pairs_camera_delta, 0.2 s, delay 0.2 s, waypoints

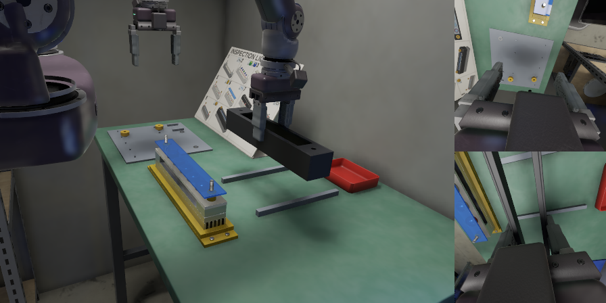R 93 -41 741, -5 92 39, 88 -15 46, 53. L -183 -234 888, -5 92 39, -88 14 -45, 94. Base. Camera 405, 5 -92 -39

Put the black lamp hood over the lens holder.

R: position x=-83 y=-11 z=+15 rotation rx=+0.0 ry=+0.3 rz=+0.5 grip=-10 | L: position x=+0 y=+1 z=+1 rotation rx=+0.2 ry=+0.4 rz=+0.4 grip=+1 | base forward=+0 left=+0 turn_left=+0.0
